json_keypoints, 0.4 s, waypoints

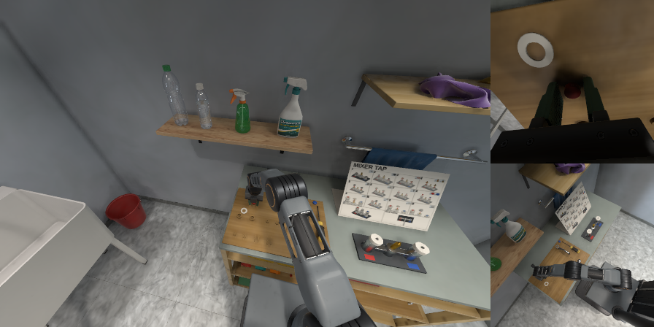R 555 251 24, 0 0 -100, 5 -100 0, 32. Base. Camera 22 185 808, 72 16 -68, 21 -98 0
{"arm": {"points": [555.7, 250.8, 144.0, 554.1, 276.6, 24.0, 556.6, 225.0, 24.0]}, "base": [0.0, 0.0, 0.000]}

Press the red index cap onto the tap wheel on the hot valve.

{"arm": {"points": [555.7, 250.6, 143.3, 554.7, 266.1, 23.3, 556.2, 235.4, 23.2]}}
